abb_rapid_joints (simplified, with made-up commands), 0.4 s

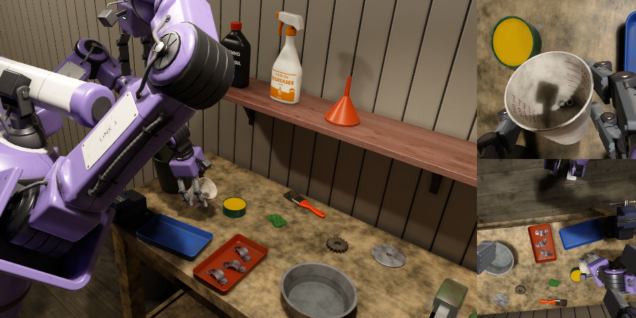R joints 161 59 -78 99 -37 107 -95, 339 -5 586, 0 0 -100, 0 100 0, 128. L joints 121 78 -118 118 72 -48 -159, 572 220 105, 32 -2 -95, -74 -63 -24, 71. Torso joints 465. Camera 46 -829 881, 47 74 -48, 85 -52 4
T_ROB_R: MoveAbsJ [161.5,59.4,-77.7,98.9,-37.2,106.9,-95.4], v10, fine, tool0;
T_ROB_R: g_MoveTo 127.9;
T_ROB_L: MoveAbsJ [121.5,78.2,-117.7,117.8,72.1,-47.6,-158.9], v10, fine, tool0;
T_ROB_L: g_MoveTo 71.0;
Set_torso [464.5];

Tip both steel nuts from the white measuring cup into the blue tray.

T_ROB_R: MoveAbsJ [162.0,59.3,-77.5,98.5,-37.1,107.3,-95.3], v10, fine, tool0;
T_ROB_L: MoveAbsJ [126.9,75.1,-121.3,127.5,72.2,-58.3,-162.3], v200, fine, tool0;
T_ROB_L: g_MoveTo 66.0;
Set_torso [461.8];
